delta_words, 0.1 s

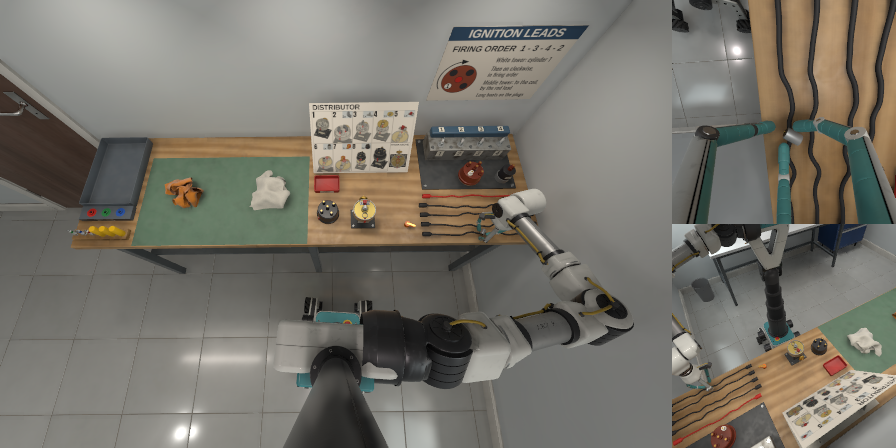R 586 1102 382, 0 100 0, 55 0 84, 27, tips 0 -20 199, 18 10 199, -17 10 199. Base. Camera 1923, -1 93 36, 100 1 0

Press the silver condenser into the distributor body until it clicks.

R left 1 down 10 near 1 tipaway 0 close 1t500501500i499500500m501500500 B500500500
